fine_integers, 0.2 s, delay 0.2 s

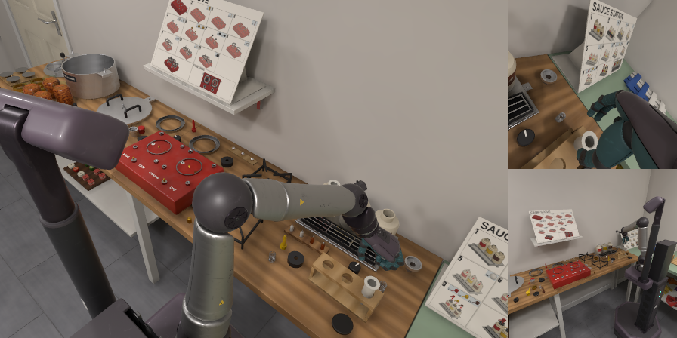R 499 -193 173, 1 1 -100, 41 -91 0, 53, tips 15 13 124, 24 80 126, 6 81 125, -10 40 66, -22 39 59. Base. Camera -149 -268 942, 60 47 -65, 65 -76 5
49905,-19256,17278,-30686,-6504,-157,5280,1461,1273,12438,2392,8045,12582,602,8059,12549,-966,4027,6569,-2162,3934,5909,0,0,0

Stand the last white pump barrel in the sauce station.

46424,-21450,15047,-30903,-5556,66,5219,1468,1283,12440,2389,8057,12581,599,8065,12545,-969,4104,6578,-2142,3934,5846,3,1,0
